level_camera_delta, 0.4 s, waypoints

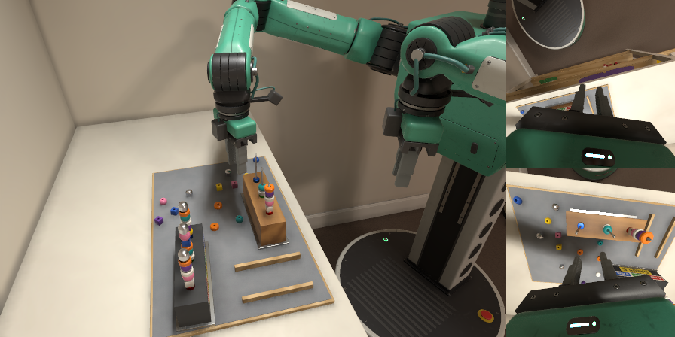R -49 432 641, 0 100 -1, 48 -1 -87, 36. L 238 347 469, -1 100 0, -22 0 -98, 20. Camera 587, -2 57 82, 100 3 0

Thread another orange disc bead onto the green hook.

R443599520501471501500 L499500500500500500500
